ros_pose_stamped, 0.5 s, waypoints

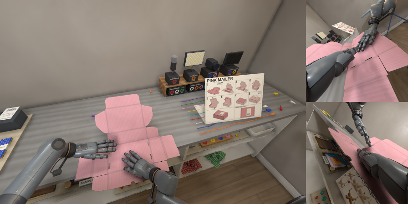R 426 -27 752, 32 22 -92, 76 52 39, 28, tips 58 104 74, 33 143 97, 6 153 101, -22 144 97. L 521 155 819, 3 -17 -98, -16 97 -18, 29, tips 58 -103 74, 33 -143 96, 6 -153 101, -22 -144 97. Base. Camera 129 -25 1475, 73 -22 -65, -29 -96 0
right_pose: {position: {x: 0.4262, y: -0.0274, z: 0.7516}, orientation: {x: 0.458, y: 0.866, z: 0.177, w: 0.094}}
right_gripper: {position: 0.0280}
right_thumb: {thumb_x: 0.0579, thumb_y: 0.1035, thumb_z: 0.0737}
right_index: {index_x: 0.0333, index_y: 0.1427, index_z: 0.0965}
right_middle: {middle_x: 0.0056, middle_y: 0.1533, middle_z: 0.1011}
right_ring: {ring_x: -0.0218, ring_y: 0.1439, ring_z: 0.0970}
left_pose: {position: {x: 0.5205, y: 0.1551, z: 0.8188}, orientation: {x: -0.084, y: 0.993, z: -0.088, w: 0.009}}
left_gripper: {position: 0.0285}
left_thumb: {thumb_x: 0.0575, thumb_y: -0.1031, thumb_z: 0.0743}
left_index: {index_x: 0.0333, index_y: -0.1428, index_z: 0.0965}
left_middle: {middle_x: 0.0056, middle_y: -0.1534, middle_z: 0.1009}
left_ring: {ring_x: -0.0218, ring_y: -0.1439, ring_z: 0.0970}
base: {forward: 0.0000, left: 0.0000, turn_left: 0.000}

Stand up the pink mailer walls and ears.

right_pose: {position: {x: 0.4207, y: -0.0307, z: 0.7349}, orientation: {x: 0.460, y: 0.873, z: 0.144, w: 0.075}}
right_gripper: {position: 0.0124}
right_thumb: {thumb_x: 0.0578, thumb_y: 0.1040, thumb_z: 0.0739}
right_index: {index_x: 0.0325, index_y: 0.1339, index_z: 0.1049}
right_middle: {middle_x: 0.0056, middle_y: 0.1400, middle_z: 0.1141}
right_ring: {ring_x: -0.0209, ring_y: 0.1387, ring_z: 0.1033}
left_pose: {position: {x: 0.5152, y: 0.1570, z: 0.8752}, orientation: {x: -0.070, y: 0.997, z: -0.040, w: 0.006}}
left_gripper: {position: 0.0287}
left_index: {index_x: 0.0331, index_y: -0.1424, index_z: 0.0960}
left_middle: {middle_x: 0.0056, middle_y: -0.1536, middle_z: 0.1007}
left_ring: {ring_x: -0.0222, ring_y: -0.1437, ring_z: 0.0971}
base: {forward: 0.0001, left: 0.0000, turn_left: 0.000}
